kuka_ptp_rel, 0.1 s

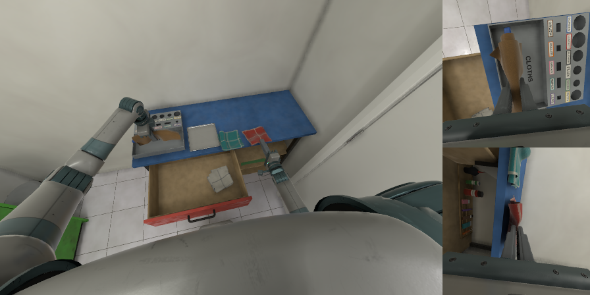R joints -11 13 2 81 -6 12 109, 587 -365 820, 99 0 -14, 14 0 99, 4. L joints 44 26 -48 77 43 -88 -56, 696 243 895, 14 0 -99, 99 1 14, 17. Torso joints 897. Base. Head -12 58. Camera 122 -14 1607, 51 -11 -85, -21 -98 0

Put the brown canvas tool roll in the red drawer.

R: GRIP(2.0)
L: PTP_REL {A1 -0.88, A2 0.41, A3 -0.28, A4 2.66, A5 -0.89, A6 -0.74, A7 1.73}
L: GRIP(8.0)
